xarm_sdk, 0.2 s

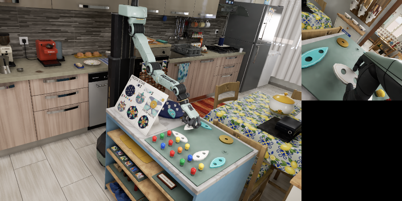R 869 -65 53, 0 0 -100, 100 10 0, 28, tips 22 24 130, 22 89 131, 8 54 78, -13 51 69. Base. Camera 1628 -1123 812, -68 60 -43, 62 78 11
arm.set_servo_cartesian([868.5, -64.5, 53.1, -180.0, -0.2, 95.5])
arm.set_gripper_position(208)
arm.move_thumb(21.6, 23.8, 129.7)
arm.move_index(21.8, 88.5, 131.2)
arm.move_middle(7.9, 53.5, 77.7)
arm.move_ring(-13.5, 51.1, 68.6)
base.move(0.0, 0.0, 0.0)

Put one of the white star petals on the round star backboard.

arm.set_servo_cartesian([868.1, -64.5, 77.2, -179.9, -0.2, 95.5])
arm.set_gripper_position(97)
arm.move_thumb(22.2, 32.7, 126.8)
arm.move_index(22.9, 79.8, 128.2)
arm.move_middle(7.8, 53.4, 77.5)
arm.move_ring(-13.5, 51.3, 68.0)
base.move(-0.1, 0.0, 0.0)
